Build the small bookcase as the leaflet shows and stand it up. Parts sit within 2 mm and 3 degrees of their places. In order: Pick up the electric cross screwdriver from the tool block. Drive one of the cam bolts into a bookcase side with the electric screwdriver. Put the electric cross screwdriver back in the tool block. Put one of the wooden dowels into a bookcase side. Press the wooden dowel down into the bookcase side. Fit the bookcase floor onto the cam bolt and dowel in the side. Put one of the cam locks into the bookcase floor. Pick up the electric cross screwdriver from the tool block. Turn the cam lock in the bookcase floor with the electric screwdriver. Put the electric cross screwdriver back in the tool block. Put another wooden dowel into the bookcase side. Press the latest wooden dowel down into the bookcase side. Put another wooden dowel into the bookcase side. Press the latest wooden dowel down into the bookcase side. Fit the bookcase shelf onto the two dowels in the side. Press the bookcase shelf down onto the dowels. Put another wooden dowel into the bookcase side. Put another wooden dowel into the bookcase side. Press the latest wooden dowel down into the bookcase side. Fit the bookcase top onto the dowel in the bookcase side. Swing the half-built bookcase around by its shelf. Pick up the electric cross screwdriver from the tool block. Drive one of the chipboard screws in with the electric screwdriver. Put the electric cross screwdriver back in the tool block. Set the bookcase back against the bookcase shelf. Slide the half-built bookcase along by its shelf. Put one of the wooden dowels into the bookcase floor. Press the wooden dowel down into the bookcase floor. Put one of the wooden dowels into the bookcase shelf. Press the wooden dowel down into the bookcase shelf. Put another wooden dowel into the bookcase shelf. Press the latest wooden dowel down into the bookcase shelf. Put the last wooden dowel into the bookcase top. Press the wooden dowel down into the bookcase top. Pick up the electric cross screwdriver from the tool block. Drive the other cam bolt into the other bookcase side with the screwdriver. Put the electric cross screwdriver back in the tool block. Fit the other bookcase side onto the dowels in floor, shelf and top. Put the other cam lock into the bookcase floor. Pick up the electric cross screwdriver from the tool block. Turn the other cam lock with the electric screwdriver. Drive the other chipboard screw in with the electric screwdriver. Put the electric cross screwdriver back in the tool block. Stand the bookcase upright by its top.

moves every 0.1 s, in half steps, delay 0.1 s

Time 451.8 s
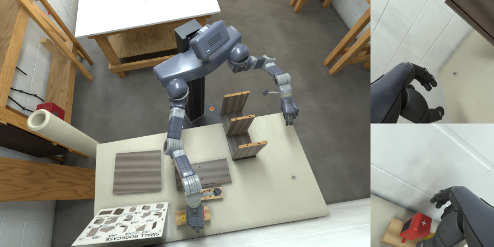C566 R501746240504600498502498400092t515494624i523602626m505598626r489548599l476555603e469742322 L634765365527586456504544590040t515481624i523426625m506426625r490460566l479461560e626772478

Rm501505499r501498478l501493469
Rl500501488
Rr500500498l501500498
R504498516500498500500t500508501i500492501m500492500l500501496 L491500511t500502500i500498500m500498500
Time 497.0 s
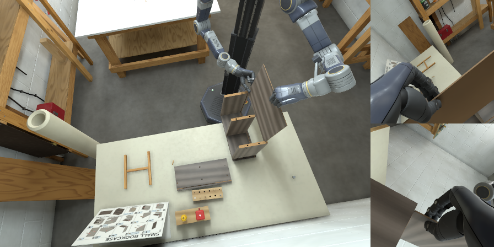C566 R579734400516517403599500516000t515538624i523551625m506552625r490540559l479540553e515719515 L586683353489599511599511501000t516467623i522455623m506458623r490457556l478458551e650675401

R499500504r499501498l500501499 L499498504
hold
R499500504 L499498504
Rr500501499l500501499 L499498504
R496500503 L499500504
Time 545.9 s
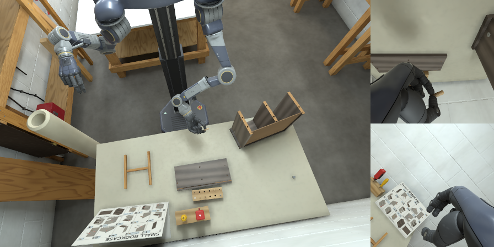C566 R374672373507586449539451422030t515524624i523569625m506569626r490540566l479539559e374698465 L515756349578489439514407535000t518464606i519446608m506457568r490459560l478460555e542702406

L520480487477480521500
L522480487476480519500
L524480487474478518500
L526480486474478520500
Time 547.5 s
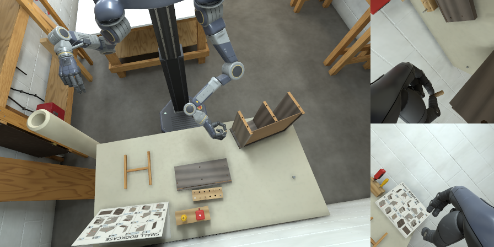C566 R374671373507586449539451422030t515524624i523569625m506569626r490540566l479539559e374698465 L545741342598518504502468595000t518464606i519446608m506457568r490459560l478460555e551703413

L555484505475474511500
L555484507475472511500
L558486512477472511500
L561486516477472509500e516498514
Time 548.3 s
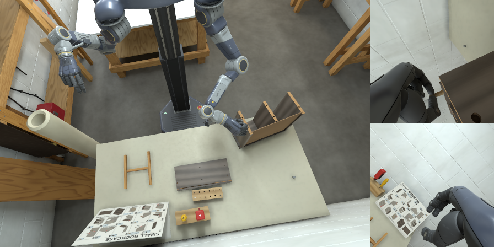C566 R374671373507586449539451422030t515524624i523569625m506569626r490540566l479539559e374698466 L570736347586538534464498593000t518464606i519446608m506457568r490459560l478460555e557703420

L521494509492490503500
hold
L500500502
hold
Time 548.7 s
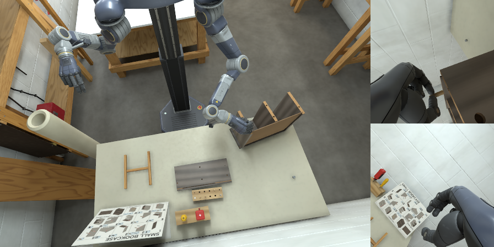C566 R374671373507586449539451422030t515524624i523569625m506569626r490540566l479539559e374698465 L572736348584541536460501592000t518464606i519446608m506457568r490459560l478460555e557703421

hold
L498502500
L496506501
L498506500
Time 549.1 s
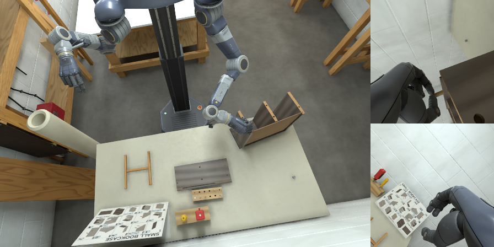C566 R374671373507586449539451422030t515524624i523569625m506569626r490540566l479539559e374698466 L572736348584540536460501592000t518464606i519446608m506457568r490459560l478460555e557703420

L500506502
hold
L500502502
hold
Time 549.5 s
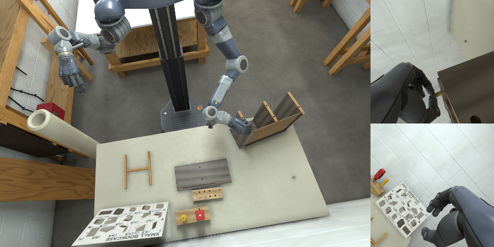C566 R374671373507586449539451422030t515524624i523569625m506569626r490540566l479539559e374698466 L572737348584540536460501592000t518464606i519446608m506457568r490459560l478460555e557704420

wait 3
L501500504
hold
L501500504
L503500504
hold
L500500502
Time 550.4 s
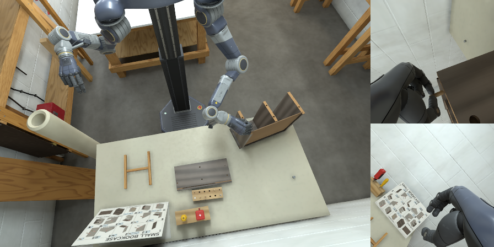C566 R374671373507586449539451422030t515524624i523569625m506569626r490540566l479539559e374698466 L572738348584540536460501592000t518464606i519446608m506457568r490459560l478460555e557704421

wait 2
L501500504
L501502504
hold
L500502502
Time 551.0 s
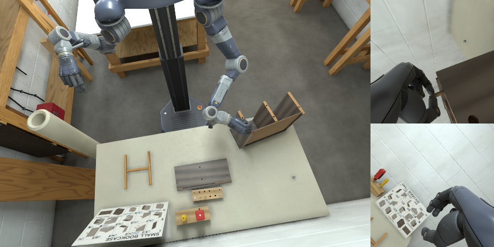C566 R374671373507586449539451422030t515524624i523569625m506569626r490540566l479539559e374698466 L572738348584540536460501592000t518464606i519446608m506457568r490459560l478460555e557704421

L500504502
hold
hold
hold
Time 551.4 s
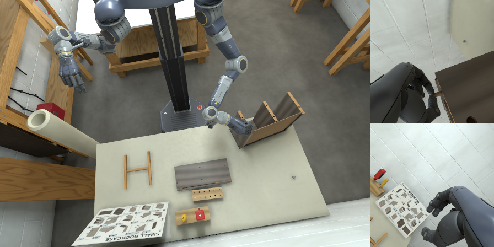C566 R374671373507586449539451422030t515524624i523569625m506569626r490540566l479539559e374698466 L572739348584540536460501592000t518464606i519446608m506457568r490459560l478460555e556704421

L502502502
hold
L501504504
hold
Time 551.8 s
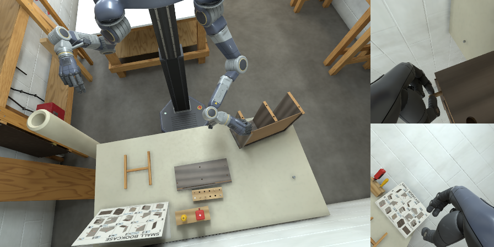C566 R374671373507586449539450422030t515524624i523569625m506569626r490540566l479539559e374698466 L572739348584540536460501592000t517464606i519446608m506457568r490459560l478460555e556704421

hold
L502502502
Lt502498499
Li501503499m500499499
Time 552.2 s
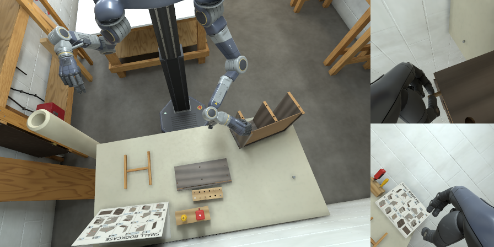C566 R374671373507586449539450422030t515524624i523569625m506569626r490540566l479539559e374698465 L572739348584541536460501592000t518464606i519446608m506456568r490459560l478460555e556704421

Lt501498499l500500499
Lt499499500i500501500m500500499l500500499
Lt499501500i499499500m500501501l500500501
Lt499502500i499497500l500500501
Lt500504500i500496500
Lt500505501i500495500
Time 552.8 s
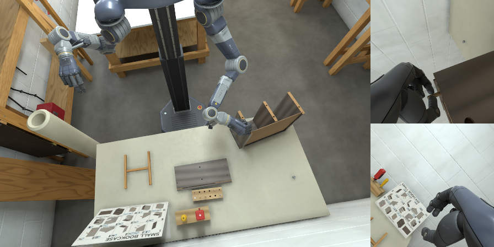C566 R374671373507586449539451422030t515524624i523569625m506569626r490540566l479539559e374698465 L572740348584540536460501592001t517466606i518443608m506457568r490459560l478460555e556704421

Lt500506501i499492499m500500502r500500502l501500501
Lt500503500i499494500m500500504l500500502
Li499496500m500500505
Lr500500502l500500502
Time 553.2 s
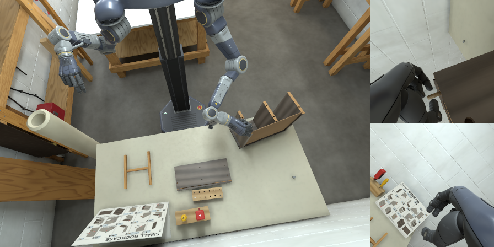C566 R374671373507586449539451422030t515524624i523569625m506569626r490540566l479539559e374698466 L572740348584540536460501592009t517470606i518436608m506457572r490459562l478460557e556704421

Lr500500502
Lr500500502
Lr500500502l501500501
L500496502
L500490502l501501501
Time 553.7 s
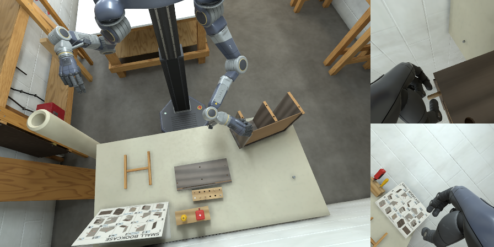C566 R374671373507586449539451422030t515524624i523569625m506569626r490540566l479539559e374698466 L572739348584540536460501592009t517470606i517435608m506457574r490459565l478460558e556704421

L500478502r500501501
L501464504
L501448504
L502442502e517484492
